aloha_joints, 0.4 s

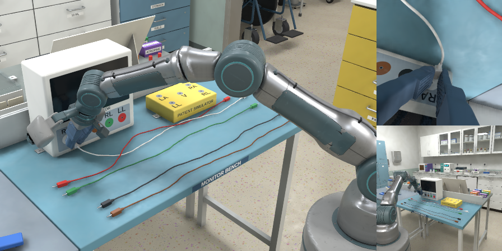R joints -49 54 58 -21 42 42, 618 589 61, 48 19 -86, -35 94 1, 10. Torso joints 48. Base. Camera -559 832 805, 76 -40 -50, -45 -89 3
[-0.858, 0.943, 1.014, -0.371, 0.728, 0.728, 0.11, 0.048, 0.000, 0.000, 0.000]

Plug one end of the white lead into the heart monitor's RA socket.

[-0.858, 0.961, 0.977, -0.376, 0.756, 0.729, 0.00, 0.048, 0.000, 0.000, 0.000]
